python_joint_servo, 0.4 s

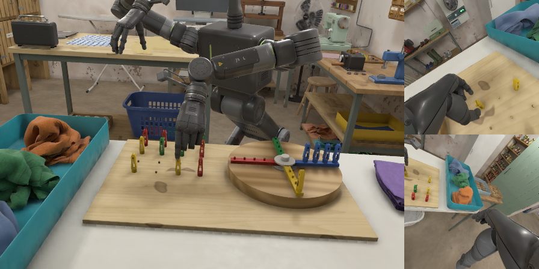R joints 136 53 -90 121 -90 90 -112, 437 -186 273, 0 0 -100, 100 0 0, 96, tips 15 -12 123, 21 106 124, 4 106 125, -13 107 122, -28 104 102. L joints 120 37 -119 87 69 -65 96, 651 240 88, 9 -13 -99, -81 -58 0, 22, tips 15 -21 125, 15 -73 125, 6 -43 74, -10 -40 66, -22 -39 59. Torso joints 189. Base. Camera 1253 773 510, -72 -55 -42, -62 78 4
right.servo_j([2.365, 0.928, -1.563, 2.109, -1.574, 1.574, -1.960])
right.gripper.move(0.096)
right.move_thumb(0.015, -0.012, 0.123)
right.move_index(0.021, 0.106, 0.124)
right.move_middle(0.004, 0.106, 0.125)
right.move_ring(-0.013, 0.107, 0.122)
right.move_little(-0.028, 0.104, 0.102)
left.servo_j([2.090, 0.646, -2.074, 1.524, 1.201, -1.133, 1.684])
left.gripper.move(0.022)
left.move_thumb(0.015, -0.021, 0.125)
left.move_index(0.015, -0.073, 0.125)
left.move_middle(0.006, -0.043, 0.074)
left.move_ring(-0.010, -0.040, 0.066)
left.move_little(-0.022, -0.039, 0.059)
torso.move(0.189)
base.move(0.000, 0.000, 0.000)

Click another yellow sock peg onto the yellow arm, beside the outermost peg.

right.servo_j([2.364, 0.928, -1.563, 2.110, -1.575, 1.574, -1.959])
left.servo_j([2.010, 0.639, -2.091, 1.525, 1.123, -1.093, 1.757])
left.gripper.move(0.012)
left.move_thumb(0.015, -0.029, 0.124)
left.move_index(0.015, -0.066, 0.125)
left.move_middle(0.007, -0.044, 0.074)
left.move_little(-0.021, -0.039, 0.059)
